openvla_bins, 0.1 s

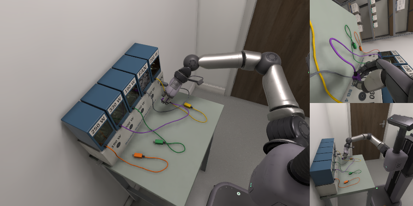R 55 -14 853, -36 50 79, -49 62 -61, 13, tips 13 27 104, 20 53 105, 5 53 105, -8 37 47. Base. Camera 1579, -13 -63 -77

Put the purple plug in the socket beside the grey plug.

122 125 131 127 126 125 1 128 128 128 128 128 128 128 128 128 128 128 128 128 128 128
